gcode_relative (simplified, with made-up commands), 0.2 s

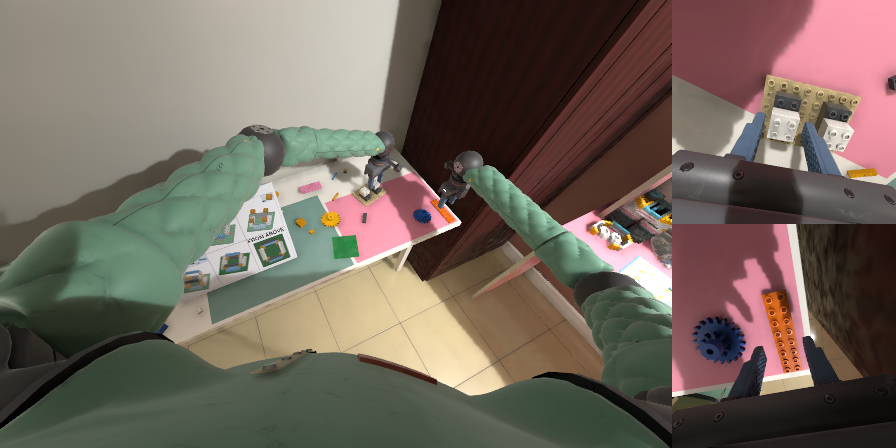R 820 -390 54, 0 0 -100, 51 -86 0, 45. L 915 -101 48, 0 0 -100, -71 70 0, 45. Base. Head 5 55. Camera 139 1 846, 56 5 -83, 9 -100 0

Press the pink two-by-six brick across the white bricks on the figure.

T1 G91 G1 X0.0 Y-0.3 Z-0.2
T2 G91 G1 X-0.3 Y12.4 Z23.3 A0.1 B0.0 C3.0 S45.3
